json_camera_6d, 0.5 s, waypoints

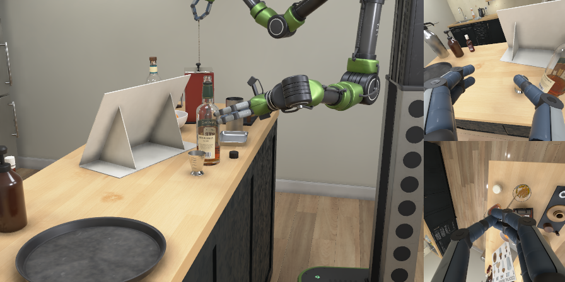R -69 -576 2364, -41 86 29, 91 41 6, 0, tips 0 -4 144, 12 3 146, -12 3 146. L 32 -68 1475, -94 30 18, 18 -3 98, 68, tips 0 43 145, 12 -42 147, -12 -42 146. Base. Camera 1491, -1 -96 -29
{"right": {"position": [-0.069, -0.576, 2.364], "rotation": [0.067, -0.291, 0.954, 0.910, 0.411, 0.061], "gripper": 0.000, "thumb": [0.000, -0.004, 0.144], "index": [0.012, 0.003, 0.146], "middle": [-0.012, 0.003, 0.146]}, "left": {"position": [0.032, -0.068, 1.475], "rotation": [-0.301, -0.953, 0.025, 0.183, -0.032, 0.983], "gripper": 0.068, "thumb": [0.000, 0.043, 0.145], "index": [0.012, -0.042, 0.147], "middle": [-0.012, -0.042, 0.146]}, "base": [0.000, 0.000, 0.000]}

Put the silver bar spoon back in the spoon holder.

{"right": {"position": [-0.026, -0.590, 2.303], "rotation": [-0.095, -0.280, 0.955, 0.927, 0.324, 0.187], "gripper": 0.000, "thumb": [0.000, 0.001, 0.142], "index": [0.012, -0.001, 0.144], "middle": [-0.012, -0.002, 0.144]}, "left": {"position": [0.032, -0.068, 1.474], "rotation": [-0.301, -0.953, 0.024, 0.183, -0.033, 0.982], "gripper": 0.068, "thumb": [0.000, 0.043, 0.145], "index": [0.012, -0.043, 0.147], "middle": [-0.012, -0.041, 0.146]}, "base": [0.000, 0.000, 0.000]}
